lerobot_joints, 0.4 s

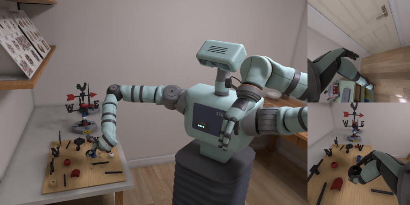R joints 61 80 -84 110 109 -136 -98, 372 -501 142, 36 -53 -76, -84 -54 -3, 23, tips 14 14 105, 13 61 105, 5 38 54. L joints 117 81 -68 116 130 -109 98, 421 200 502, 0 0 -100, -100 0 0, 81, tips 13 10 103, 18 -89 104, 3 -90 105. Torso joints 299. Base. Camera 1005 390 807, -74 -58 -34, -63 78 4
{"right_j1.pos": 60.9, "right_j2.pos": 80.4, "right_j3.pos": -84.0, "right_j4.pos": 110.5, "right_j5.pos": 108.7, "right_j6.pos": -136.4, "right_j7.pos": -97.9, "right_grip.pos": 28, "right_thumb_x.pos": 14.0, "right_thumb_y.pos": 14.2, "right_thumb_z.pos": 104.5, "right_index_x.pos": 12.9, "right_index_y.pos": 61.3, "right_index_z.pos": 105.4, "right_middle_x.pos": 5.4, "right_middle_y.pos": 37.6, "right_middle_z.pos": 54.4, "left_j1.pos": 116.7, "left_j2.pos": 80.8, "left_j3.pos": -68.5, "left_j4.pos": 116.0, "left_j5.pos": 130.3, "left_j6.pos": -109.0, "left_j7.pos": 98.1, "left_grip.pos": 100, "left_thumb_x.pos": 12.7, "left_thumb_y.pos": 10.3, "left_thumb_z.pos": 103.3, "left_index_x.pos": 17.8, "left_index_y.pos": -89.0, "left_index_z.pos": 104.3, "left_middle_x.pos": 3.4, "left_middle_y.pos": -89.5, "left_middle_z.pos": 105.2, "t1.pos": 298.6, "forward.pos": 0.0, "left.pos": 0.0, "turn_left.pos": 0.0}

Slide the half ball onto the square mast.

{"right_j1.pos": 64.6, "right_j2.pos": 96.0, "right_j3.pos": -78.4, "right_j4.pos": 121.4, "right_j5.pos": 108.5, "right_j6.pos": -136.7, "right_j7.pos": -111.3, "right_grip.pos": 9, "right_thumb_x.pos": 15.0, "right_thumb_y.pos": 25.7, "right_thumb_z.pos": 103.1, "right_index_x.pos": 13.8, "right_index_y.pos": 51.1, "right_index_z.pos": 103.6, "right_middle_x.pos": 5.4, "right_middle_y.pos": 37.5, "right_middle_z.pos": 53.0, "left_j1.pos": 116.6, "left_j2.pos": 80.8, "left_j3.pos": -68.5, "left_j4.pos": 116.0, "left_j5.pos": 130.2, "left_j6.pos": -109.0, "left_j7.pos": 98.1, "left_grip.pos": 100, "left_thumb_x.pos": 12.7, "left_thumb_y.pos": 10.3, "left_thumb_z.pos": 103.3, "left_index_x.pos": 17.8, "left_index_y.pos": -89.0, "left_index_z.pos": 104.3, "left_middle_x.pos": 3.4, "left_middle_y.pos": -89.5, "left_middle_z.pos": 105.2, "t1.pos": 298.6, "forward.pos": 0.0, "left.pos": -0.1, "turn_left.pos": 0.0}
